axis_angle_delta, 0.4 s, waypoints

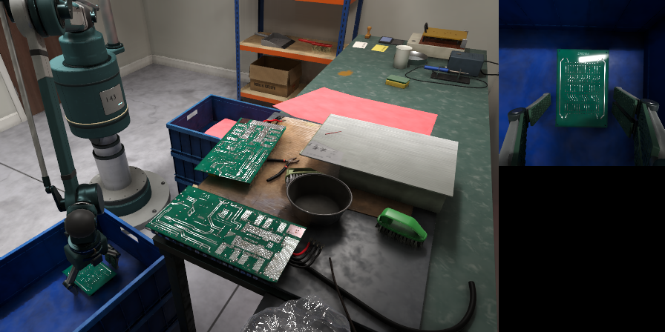R 584 -621 394, -22 3 -97, 14 99 0, 135. Camera 1424 -1038 1412, -39 71 -58, 88 47 0

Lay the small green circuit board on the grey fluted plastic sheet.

gripper: 9.6
